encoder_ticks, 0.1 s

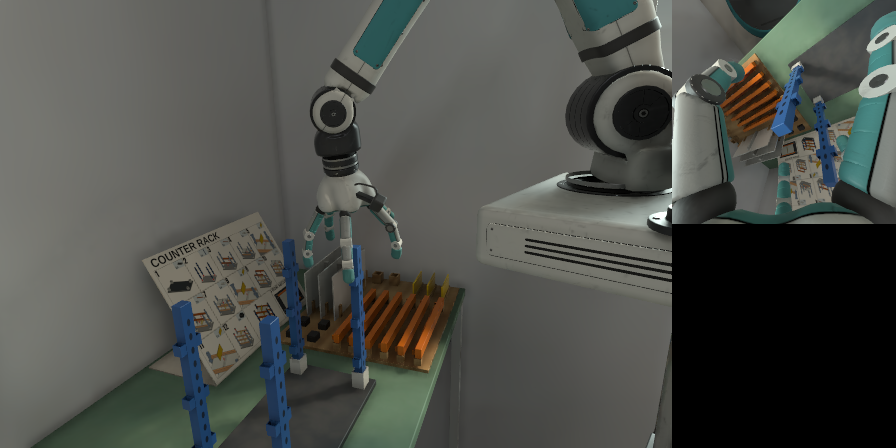R joints -34 17 127 -16 41 25, 415 185 1118, 5 -19 -98, 93 36 -2, 149, tips 0 -79 147, 112 -36 129, 50 68 147, -49 68 147, -113 -37 129. Torso joints 875. Base. Camera -92 719 1368, 69 -67 -26, -71 -71 -5
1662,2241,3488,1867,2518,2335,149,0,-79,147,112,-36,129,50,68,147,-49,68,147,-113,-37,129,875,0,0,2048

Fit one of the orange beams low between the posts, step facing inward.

1665,2207,3485,1877,2554,2317,133,0,-73,147,112,-36,130,44,60,147,-43,59,146,-113,-37,129,875,0,0,2048
